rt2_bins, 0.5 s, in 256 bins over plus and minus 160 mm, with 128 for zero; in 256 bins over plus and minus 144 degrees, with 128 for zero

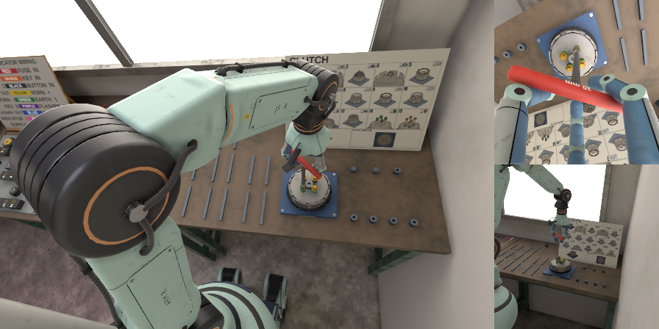R 350 -207 211, 0 0 -100, 80 61 0, 31, tips 0 -23 147, 21 12 147, -20 11 147. Base. Camera 21 -212 810, 45 23 -87, 15 -97 -18

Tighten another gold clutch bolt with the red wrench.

0 115 136 128 128 128 160 202 128 128 128 131 127 129 128 128 128 128 128 128
